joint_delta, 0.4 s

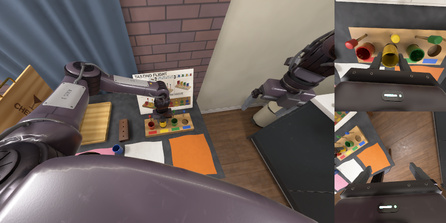R joints -28 135 37 115 -71 35 146, 438 -266 406, 0 0 -100, 0 -100 0, 110. L joints 81 30 -112 89 -63 -8 -10, 462 135 86, 0 0 -100, 35 -94 0, 45. Torso joints 852. Base. Camera 125 17 750, 53 14 -84, 25 -97 0

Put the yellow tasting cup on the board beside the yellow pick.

L494498498496505497498495 B500500500
